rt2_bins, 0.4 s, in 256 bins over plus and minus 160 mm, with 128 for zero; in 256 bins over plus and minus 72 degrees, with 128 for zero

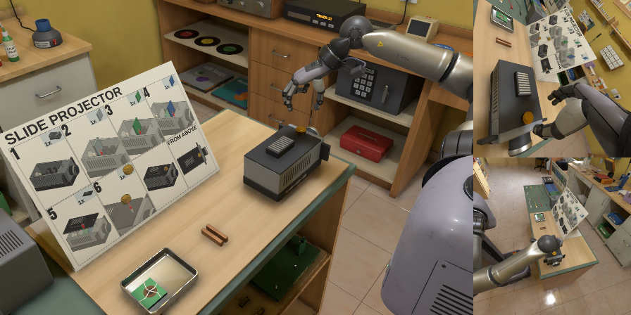R 449 -355 987, 0 0 -100, 84 54 0, 50, tips 12 8 104, 20 71 105, 5 71 106, -9 34 56. Base. Camera 101 423 1483, 45 -65 -62, -82 -57 0

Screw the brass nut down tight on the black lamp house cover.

1 128 128 128 128 128 128 96 128 128 128 128 128 128 128 128 128 128 128 128 128 128 128
